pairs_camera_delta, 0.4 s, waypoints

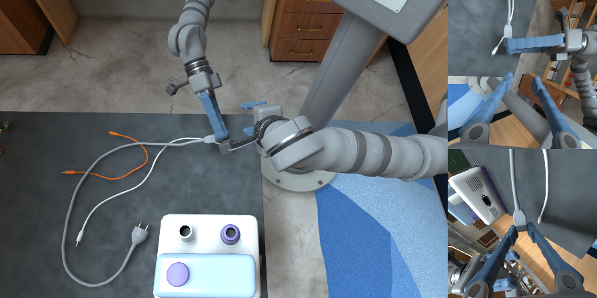R -7 -43 742, 34 93 15, 13 -20 97, 21. L 64 -75 680, -18 -27 94, -13 -95 -30, 46. Camera 719, 1 -44 -90

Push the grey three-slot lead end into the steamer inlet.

R: position x=-7 y=-50 z=+15 rotation rx=-27.6 ry=-7.1 rz=-13.6 grip=-21 | L: position x=-44 y=-7 z=+18 rotation rx=+10.9 ry=-2.9 rz=+1.0
